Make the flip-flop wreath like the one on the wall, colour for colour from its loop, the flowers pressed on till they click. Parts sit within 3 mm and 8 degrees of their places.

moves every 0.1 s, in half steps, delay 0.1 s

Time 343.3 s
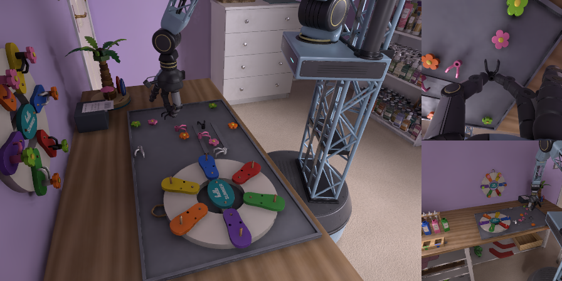C535 R456630491497600505440495580011t500481676i530615666m500515678r470612667e521465479

R512464404503438497500
R513470389503426499500
R513480383503422499500
R513486383503422497500
R516494382505420498500e520508465
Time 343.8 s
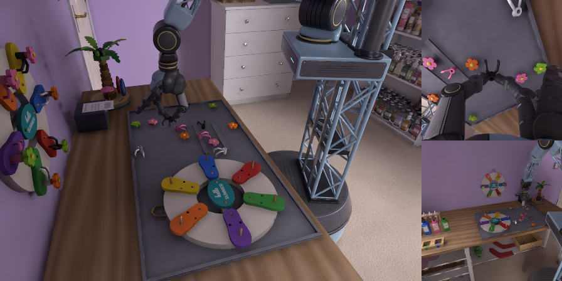C535 R459622463496600505404495528011t500481676i530615665m500515678r470611667e531460473

R515498379504420501500e518512464
R515500379502422501500e512514470
R513500383502422501500
R513500383504420501500
R516500382503422503500
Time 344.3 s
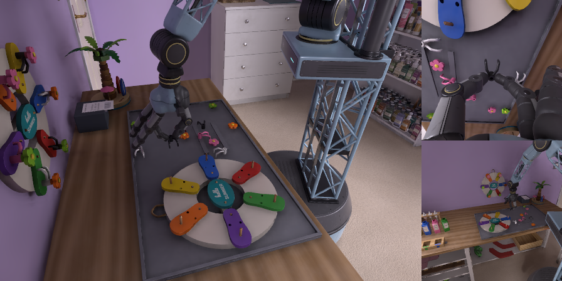C535 R463621431492600505411495455011t500481676i530615665m500515678r470611667e535463464

R515498384501424503500
R515500390501426503500
R512500404501434503500
R510500418499446502500
R506498440499460502500
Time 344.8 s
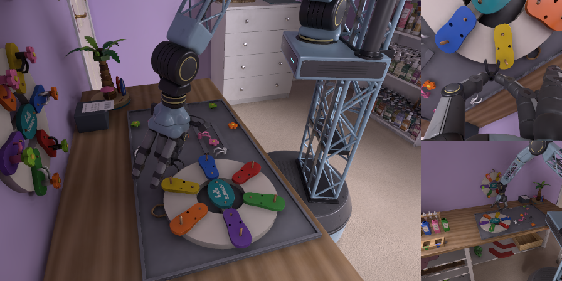C535 R467621402488599501459496409011t500481676i530615665m500515678r470611667e534469458

R503498458499472502500
R503500475497484501500
R502500490497492501500
R500500500
hold
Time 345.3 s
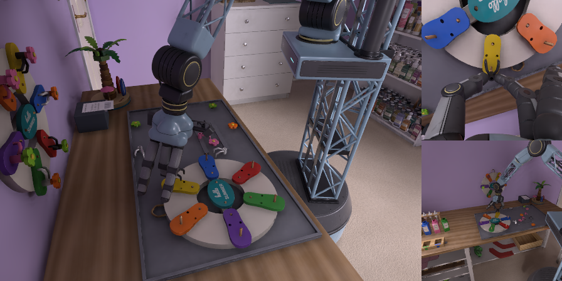C535 R468621393487599498478495403011t500481676i530615665m500515678r470611667e532472457

R500500500
hold
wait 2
R497504501498502499500
R496508500
R496512500
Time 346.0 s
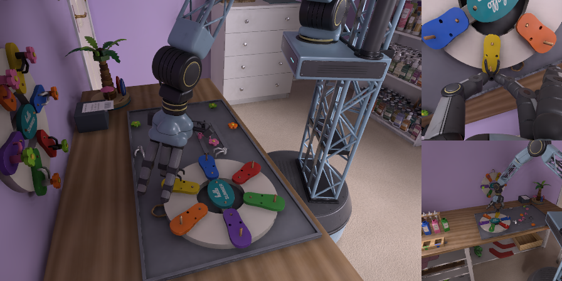C535 R467622393487599497477494403011t500481676i530615665m500515678r470611667e532472457

R500514500
R500516500
R500518500
R500520500
R502520501
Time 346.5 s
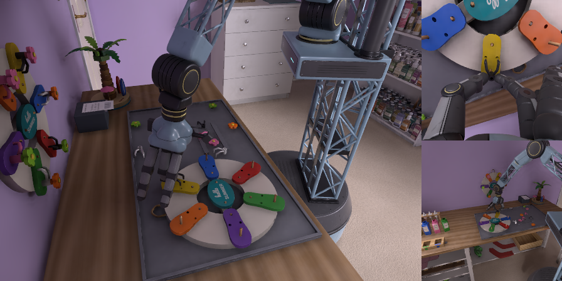C535 R467626393487599497477494403011t500481676i530615665m500515678r470611667e531475456

R499516502
R499512502
hold
hold
hold
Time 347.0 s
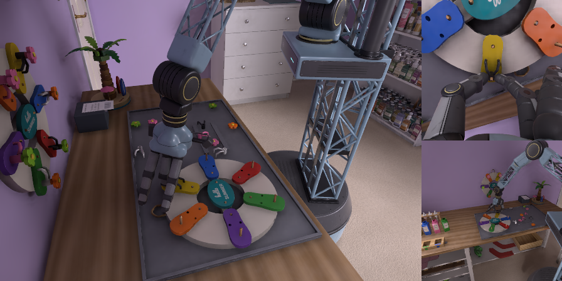C535 R467630393487599497477494403011t500481676i530615665m500515678r470611667e530477455

hold
R500498500t500503499i500501499m500495498r500499500
Rt500501500m500498500r500499500
Rt500499500i500501500m500501500r500501500
R500498500r500501500
Rt500499500m500501500
Rt500499500i500501500
Rt500496500i500501500m500503500
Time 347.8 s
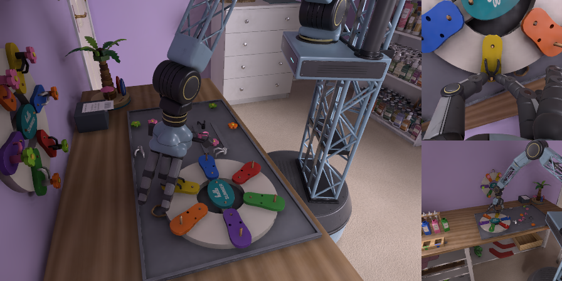C535 R467629393487599497477494403014t500480676i530615665m500517679r470611667e530477455

Rt500493500i500502498m500507500r500504497
Ri500506495m500507499r500509494
Rt500497499r500510492
Ri500505496r500508493
R502498501i500505496r500505495
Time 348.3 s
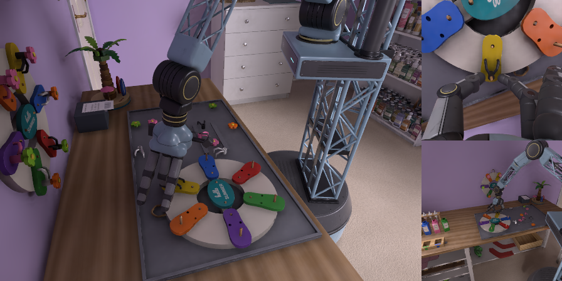C535 R467629393487599497477494403027t500474676i530617664m500524678r470619662e530477455

R502490501i500505496r500504497
R501482503
R504470506i500504496
R511464515499496497500
R531472536499488497500i500504496
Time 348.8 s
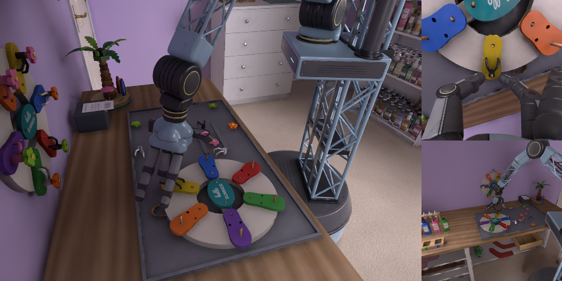C535 R468626394487599497477494403027t500474675i530622660m500524678r470625657e531474456

R550486558497480497500i500503497
R567494576498474495500
R576498587498472493500
R578500591498472493500i500503497
R579500589499470491500
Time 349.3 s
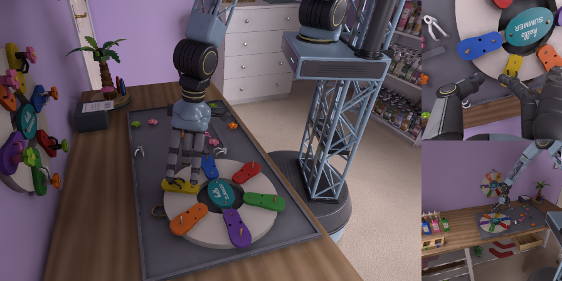C535 R482622409491599493495492400027t500474675i530620661m500524678r470625657e532461470

R578504586499470491500i500503497
R572508584499472491500i500503497
R564514572499478491500i500503497
R552518559500482494500i500503497
R535520542500486496500
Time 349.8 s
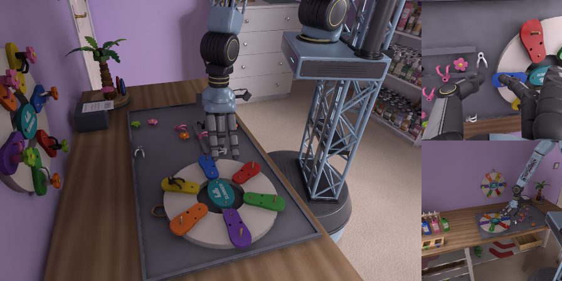C535 R502623432500599490520490403027t500474675i530617663m500524678r470625657e530452486

R524520527501490496500
R514516514
R504510506
hold
hold
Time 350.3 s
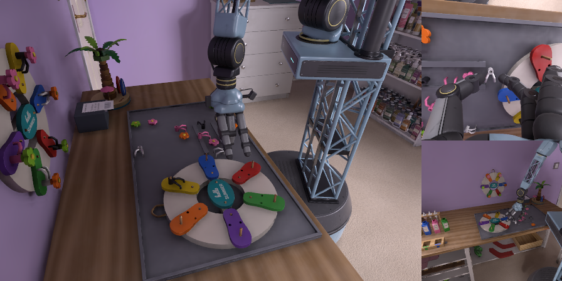C535 R508628438503599490527490404027t500474675i530616665m500524678r470625657e528453488

hold
hold
hold
R501514498498500499500
R501526496
R501532498
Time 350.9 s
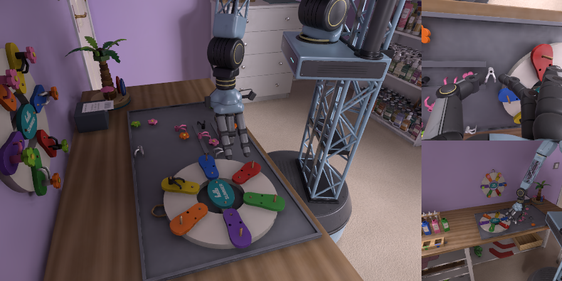C535 R508629438503599490527489404027t500474675i530616665m500524678r470625657e527454488

R501530498
R502524501
R500518500
hold
Rt500499501
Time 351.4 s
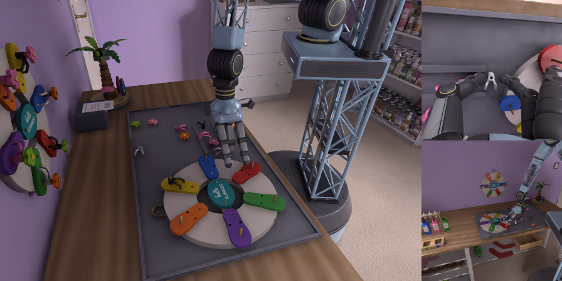C535 R508635438503599490527489404027t500474675i530616665m500524678r470625657e524459484

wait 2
R500502500t500498501
R500500500
Rt500498502
Rt500498502
hold
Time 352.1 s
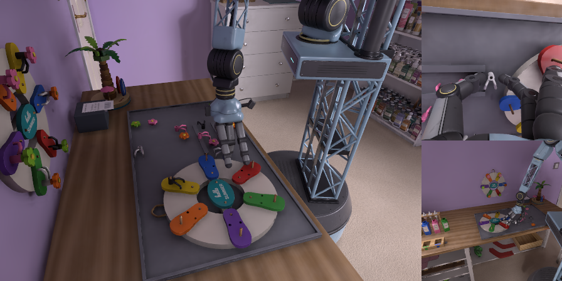C535 R508635438503599490527489404027t500474676i530616665m500524678r470625657e524459484

Rt500497501
Rt500502500i500509492m500499500
Rt500506500m500495500
hold
Rt500506499m500495500
Rt500506499m500495500
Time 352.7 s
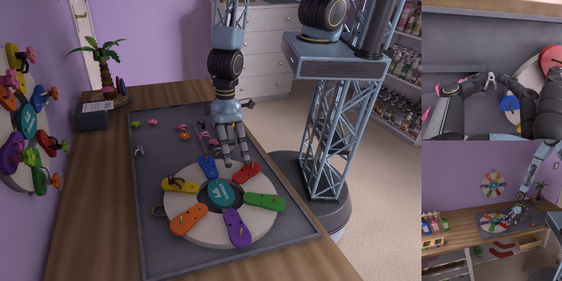C535 R507635438503599490527489404018t500479676i530620661m500520678r470625657e524459484

Rt500506500m500495500
Rt500505500m500495500
Rt500501500i500504496m500497499
Rt500501499i500501499m500495498r500497503
Ri500499500r500495504
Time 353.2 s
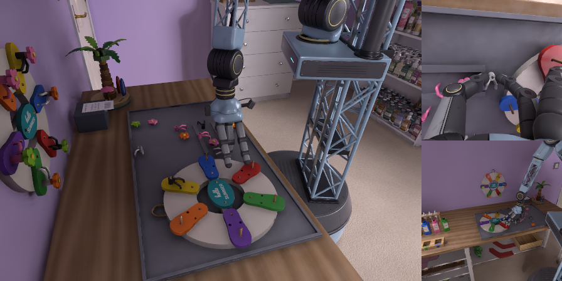C535 R508635438503599489527489404012t500483676i530620661m500518679r470625657e524459484

Rt500504498i500499501m500493498r500494505
R503492499m500494498r500495504
R504482495i500501499r500494504
R508468484500504500500
R514460469501508498500t500504499r500495504
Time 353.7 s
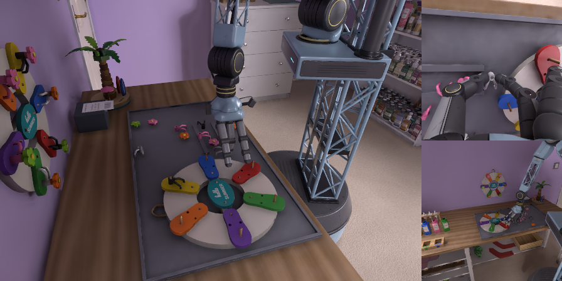C535 R508633437503599490527489404011t500483676i530617664m500517678r470615664e525457484

R525458447501512496500i500498501r500496503e541478482
R535460428501518496500i500497502e546482469
R545466406500522494500i500496503r500498501e547490456
R552472394500524494500i500496503e547500445
R555482386500526494500
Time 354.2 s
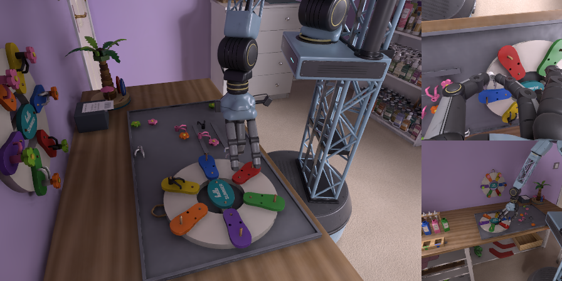C535 R517623418505599490511489401010t500483676i530613666m500517678r470610668e536453479

R555490386500526494500
R554496390498526493500
R552498394498526493500
R545498406498522495500
R539500423497518497500
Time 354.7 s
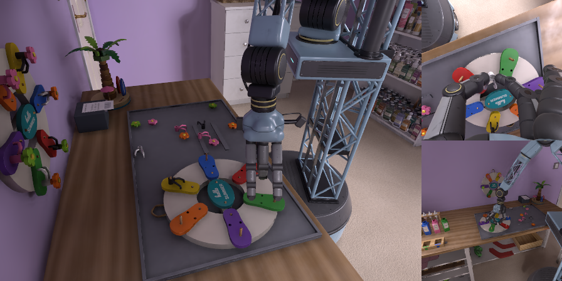C535 R531621389508599489486490401010t500483676i530611668m500517678r470611668e546457462

R529500443497514497500
R520498459499510497500
R511498476498506499500
R504500491
hold
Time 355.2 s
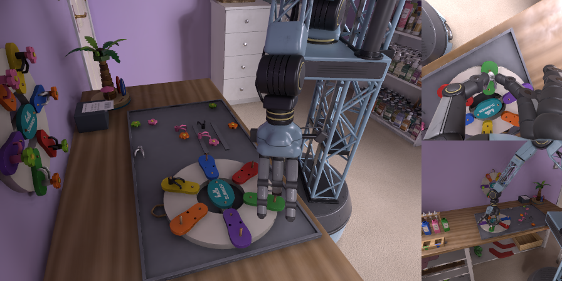C535 R537621376509599487476490404010t500483676i530611668m500517678r470611668e552461454

R500500500498500499500
hold
hold
hold
hold
R500502506488498504500
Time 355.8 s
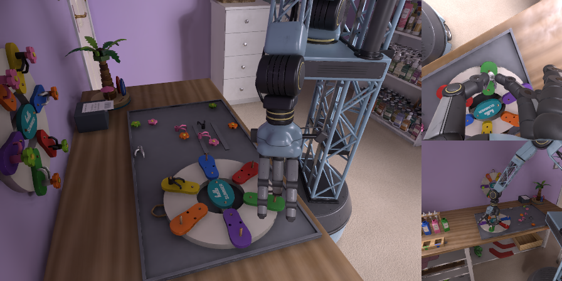C535 R537621376509599486476489404010t500483676i530611668m500517678r470611668e551461454

R498504510478496507500
R498504510483496504500
R500506504
R503508499
R501510503
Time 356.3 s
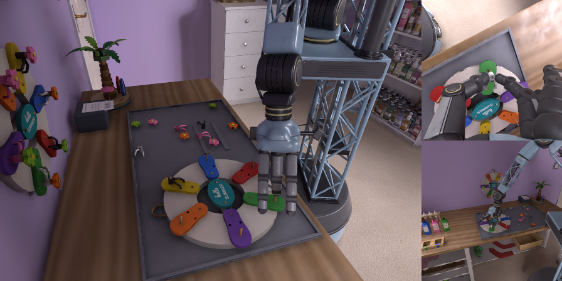C535 R537622377507597476479478405010t500483676i530611668m500517678r470611668e548459458

R499514502
R500518500
R500520500
R499518502
R499516502
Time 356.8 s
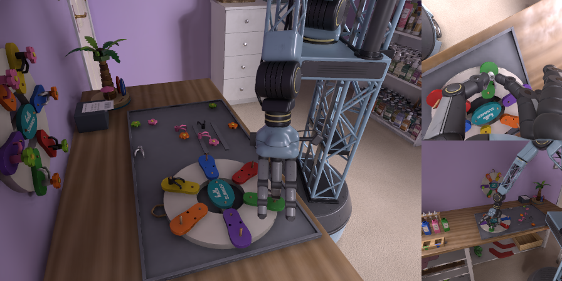C535 R537626377507597476479478405010t500483676i530611668m500517678r470611668e546462456

R500512500
hold
hold
hold
hold
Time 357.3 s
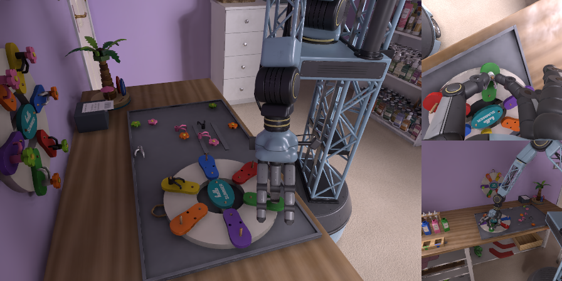C535 R537629377507597476479478405010t500483676i530611668m500517678r470611668e546464455

Rt500503499m500496499
Rt500501500m500499500
Rt500499500m500501500
R500498500
Rt500499500
Rt500499500m500501500
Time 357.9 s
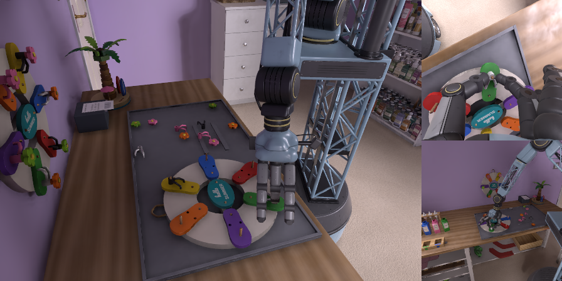C535 R537628377507597476479478405013t500482676i530611668m500518678r470611668e546463455

Rt500497500m500503500
Rt500493500i500504497m500507500r500505497
Rt500493500i500509493r500509493
Ri500511492r500510492
Ri500509493m500501500r500508493
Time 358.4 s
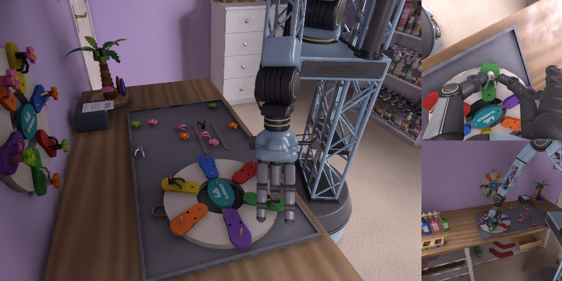C535 R537628377507597476479478405025t500476676i530616664m500524678r470616664e546463455

R501498503i500506495r500506495
R501490503
R499482504
R489482517502498501500i500502498r500501499
R478488534502494501500
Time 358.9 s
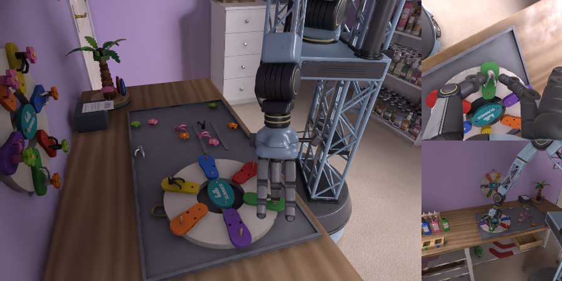C535 R537626378507597476479478405027t500474676i530623659m500524678r470624657e546462456

R463492556504490501500
R451496575506488502500
R442498593507484503500
R434500603507482503500
R432498609507482503500
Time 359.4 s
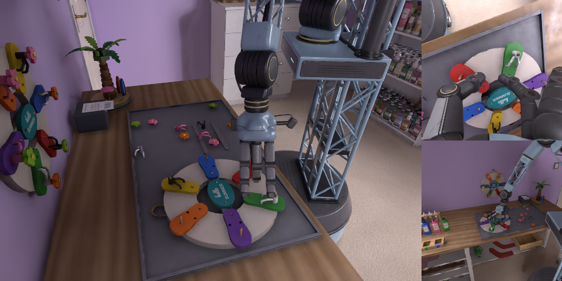C535 R525625397507598481490482402027t500474676i530623659m500524678r470624657e539458466

R432498609507482505500
R433500607507482505500e472486556
R433500607507482505500
R433500607509484505500
R432500609509484505500
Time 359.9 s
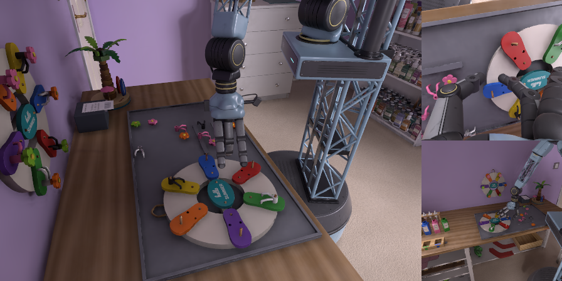C535 R507624426505599488508487401027t500474676i530623659m500524678r470624657e529455483

R433500605507482505500
R437500602507484505500
R445500590507486505500
R455502572505488504500
R466506553505492504500
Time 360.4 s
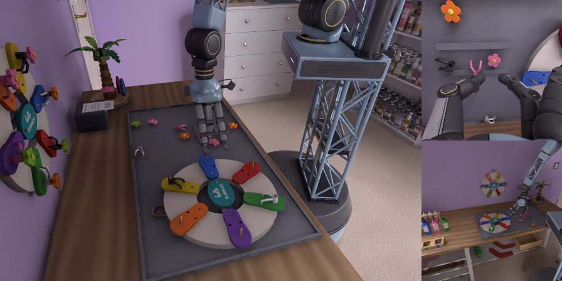C535 R490624453503600493523493403027t500474676i530623659m500524678r470624657e523453499

R476508540503494503500
R488506521
R495504509
hold
R501502498
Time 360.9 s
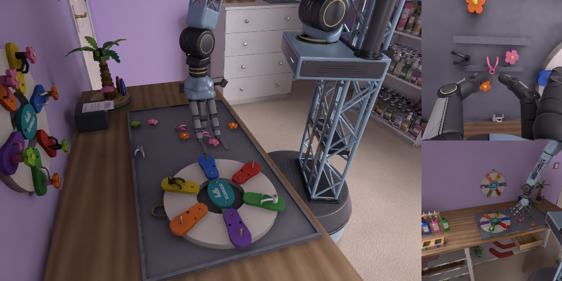C535 R486626460501600495527495404027t500474676i530623659m500524678r470624657e520454503

hold
hold
hold
R501514498500498500500
R499530497500496500500
R499538497
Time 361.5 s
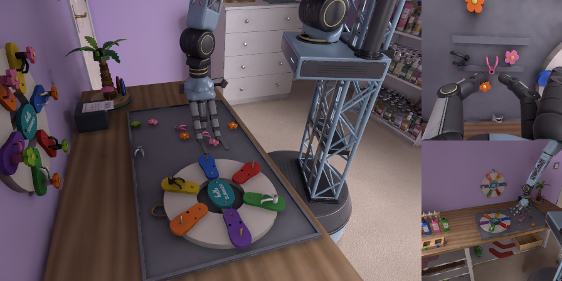C535 R486627460501600495527495404027t500474676i530623659m500524678r470624657e519455502

R500532500
R502524501
R501516498
hold
hold
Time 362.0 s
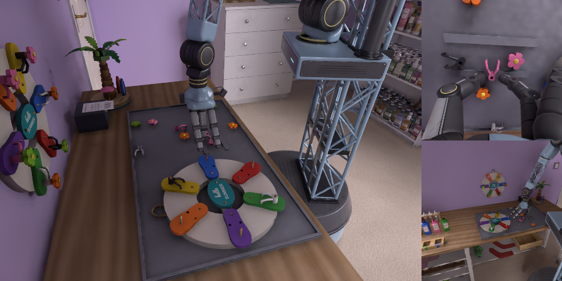C535 R485635459501600495528495404027t500474676i530623659m500524678r470624657e515460499

hold
hold
Rt500503500i500502498m500497500
Rt500506500m500494500
hold
Rt500506500m500494500
